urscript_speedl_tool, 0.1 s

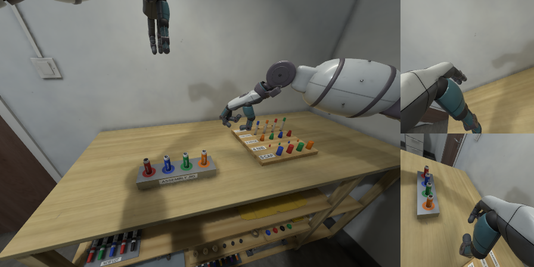R 152 280 510, 0 100 -1, -87 0 49, 20, tips 24 30 133, 26 86 136, 9 54 93. L -135 -15 555, 0 100 0, 41 0 -91, 119, tips 22 14 152, 30 -130 154, 6 -130 154. Base. Camera 1261, 0 52 86, 100 0 0

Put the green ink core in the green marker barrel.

speedl(in_tool([-0.212, -0.116, -0.002, 0.00, 0.00, 0.00]), a=5) # right
rq_move(213) # right
set_thumb([0.000, 0.000, 0.000]) # right
set_index([0.000, 0.000, 0.000]) # right
set_middle([0.000, 0.000, 0.000]) # right
speedl(in_tool([0.000, 0.000, 0.000, 0.00, 0.00, 0.00]), a=5) # left
rq_move(0) # left
set_thumb([0.000, 0.000, 0.000]) # left
set_index([0.000, 0.000, 0.000]) # left
set_middle([0.000, 0.000, 0.000]) # left
set_base([0.000, 0.000, 0.00])
